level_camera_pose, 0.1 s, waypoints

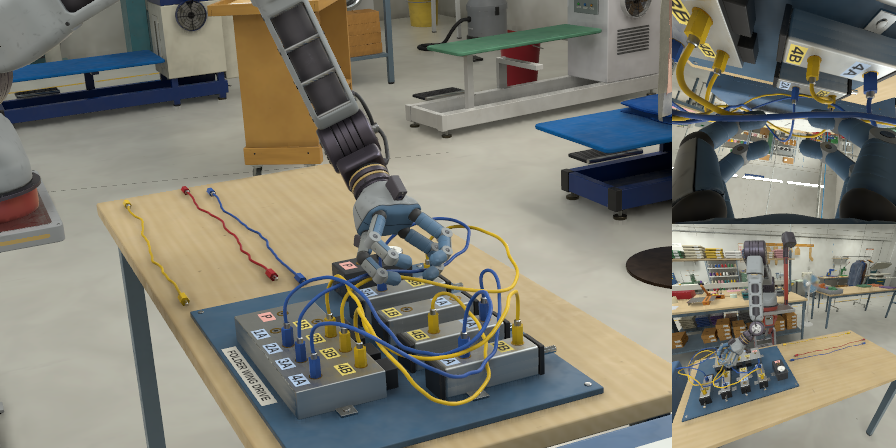R 73 525 1347, 33 58 -75, 84 18 51, 40, tips 18 -24 130, 18 32 130, -18 24 130, -18 -24 131. Base. Camera 661, -2 31 95, 100 7 0
R518631587533558425584518551040t500500500i500500500m500500500r500500500 B500500500

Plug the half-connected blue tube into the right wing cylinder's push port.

R504612606532558425584519550009t500513495i500481494m500482492r500518492 B500501500
